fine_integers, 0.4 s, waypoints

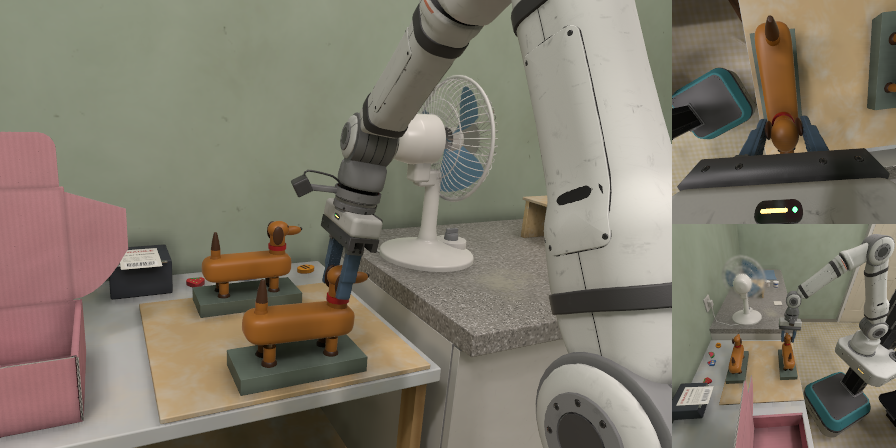R 514 -152 144, 11 12 -99, 92 -39 5, 47. Camera -6 389 445, 67 -69 -26, -70 -71 5
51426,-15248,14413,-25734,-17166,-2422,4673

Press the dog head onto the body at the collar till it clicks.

51488,-14970,14399,-25679,-17106,-2217,3708
